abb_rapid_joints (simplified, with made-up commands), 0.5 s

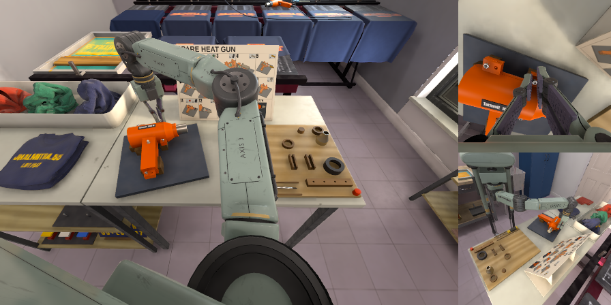R joints -16 104 -94 63 -75 94 23, 653 470 93, -2 -2 -100, 82 -57 -1, 8. Torso joints 611. Base. Head 20 50. Camera 228 26 536, 60 22 -77, 34 -94 0
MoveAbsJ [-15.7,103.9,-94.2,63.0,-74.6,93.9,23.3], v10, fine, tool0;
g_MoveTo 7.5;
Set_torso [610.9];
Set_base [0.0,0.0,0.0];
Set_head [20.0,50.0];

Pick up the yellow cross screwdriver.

MoveAbsJ [-15.6,104.1,-94.1,63.0,-74.4,94.1,23.3], v10, fine, tool0;
g_MoveTo 22.5;
Set_base [-0.1,-0.1,0.0];
